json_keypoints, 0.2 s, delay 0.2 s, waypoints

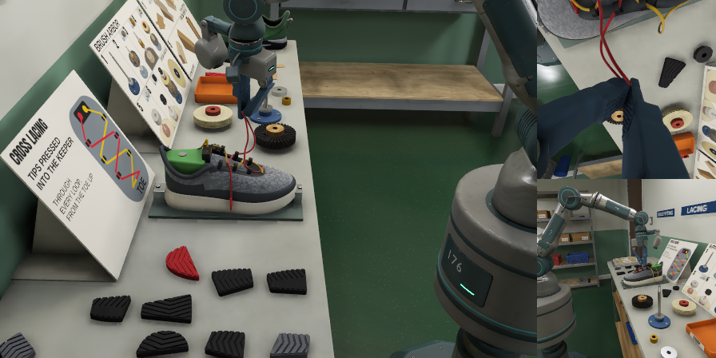R 539 -321 1012, -6 -15 -99, 59 -80 9, 0. Base. Camera 849 650 1502, -29 -79 -54, -94 34 2
{"arm": {"points": [546.1, -302.3, 1130.6, 533.4, -312.8, 1011.3, 545.3, -328.8, 1013.1]}, "base": [0.0, 0.0, 0.000]}

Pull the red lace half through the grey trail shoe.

{"arm": {"points": [545.5, -306.2, 1127.2, 534.1, -315.7, 1007.7, 546.0, -332.1, 1009.6]}, "base": [-0.1, 0.0, 0.000]}
